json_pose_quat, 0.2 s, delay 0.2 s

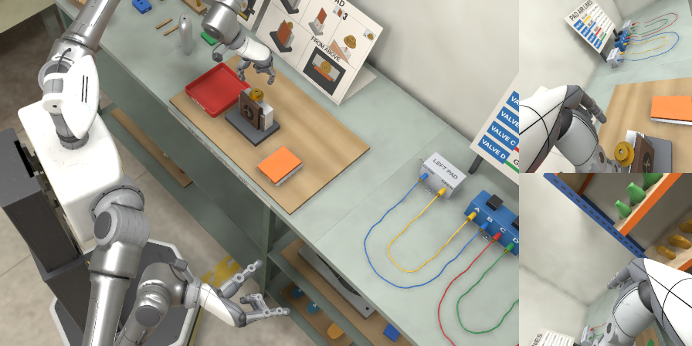R 262 -567 440, 100 -4 -9, -5 -99 -9, 71, tips 9 -10 133, 16 108 136, 7 47 81, -11 43 71. L 606 74 236, 0 0 -100, -82 58 0, 44, tips 12 -8 134, 16 -89 136, 7 -47 80, -11 -43 72. Base. Camera -17 -951 1677, 28 44 -85, 86 -51 2
{"right": {"position": [0.262, -0.567, 0.440], "rotation": [0.017, -0.737, 0.049, -0.674], "gripper": 0.071, "thumb": [0.009, -0.010, 0.133], "index": [0.016, 0.108, 0.136], "middle": [0.007, 0.047, 0.081], "ring": [-0.011, 0.043, 0.071]}, "left": {"position": [0.606, 0.074, 0.236], "rotation": [0.003, 0.461, -0.888, 0.000], "gripper": 0.044, "thumb": [0.012, -0.008, 0.134], "index": [0.016, -0.089, 0.136], "middle": [0.007, -0.047, 0.080], "ring": [-0.011, -0.043, 0.072]}, "base": [0.000, 0.000, 0.000]}

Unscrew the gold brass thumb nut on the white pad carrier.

{"right": {"position": [0.262, -0.568, 0.439], "rotation": [0.017, -0.736, 0.049, -0.675], "index": [0.016, 0.112, 0.134]}, "left": {"position": [0.608, 0.077, 0.222], "rotation": [0.000, 0.463, -0.887, 0.000], "gripper": 0.031, "thumb": [0.013, -0.018, 0.134], "index": [0.017, -0.078, 0.135], "middle": [0.006, -0.047, 0.080], "ring": [-0.010, -0.043, 0.072]}}
